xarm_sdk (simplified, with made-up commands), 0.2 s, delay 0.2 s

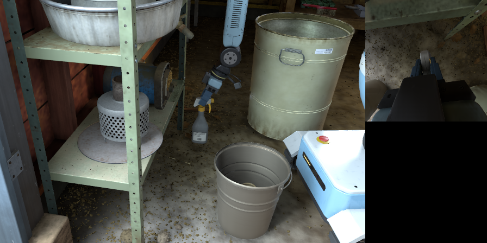R 666 -366 233, 40 -7 -91, -17 -98 0, 24. Camera 859 929 901, -7 -86 -51, -100 7 3
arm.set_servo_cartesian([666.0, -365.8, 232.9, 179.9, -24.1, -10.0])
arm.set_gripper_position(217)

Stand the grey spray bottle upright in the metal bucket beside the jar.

arm.set_servo_cartesian([651.9, -300.5, 304.8, 179.9, -24.2, -9.9])
arm.set_gripper_position(124)
